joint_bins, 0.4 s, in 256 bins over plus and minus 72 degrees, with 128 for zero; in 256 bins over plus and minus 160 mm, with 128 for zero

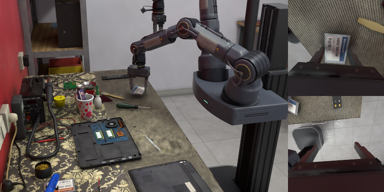R joints 52 1 -3 98 -13 65 -51, 244 -542 256, 0 0 -100, 0 -100 0, 110. L joints -60 90 -22 44 13 64 109, 412 -291 36, 0 0 -100, 86 -50 0, 69. Torso joints 499. Base. Camera 782 1362 747, -21 -89 -41, -97 23 1

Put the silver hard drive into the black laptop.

128 128 128 128 128 128 128 255 133 110 125 153 127 119 122 137 128 128 128 128
